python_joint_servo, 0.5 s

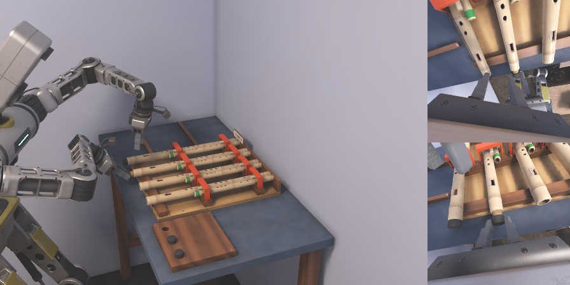R joints 70 -22 -99 87 -153 86 89, 352 242 54, 64 29 -71, 41 -91 0, 26. L joints 114 60 -113 103 -74 94 34, 398 307 148, -17 2 -98, -10 -100 0, 40. Torso joints 358. Base. Camera 744 -1320 988, -4 89 -45, 100 4 0
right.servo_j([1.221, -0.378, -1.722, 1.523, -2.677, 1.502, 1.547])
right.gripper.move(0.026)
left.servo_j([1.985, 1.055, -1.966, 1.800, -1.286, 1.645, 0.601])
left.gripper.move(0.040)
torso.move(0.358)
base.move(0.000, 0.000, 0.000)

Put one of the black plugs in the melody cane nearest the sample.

right.servo_j([1.222, -0.381, -1.724, 1.511, -2.684, 1.494, 1.544])
right.gripper.move(0.013)
left.servo_j([1.984, 1.055, -1.966, 1.799, -1.286, 1.645, 0.600])
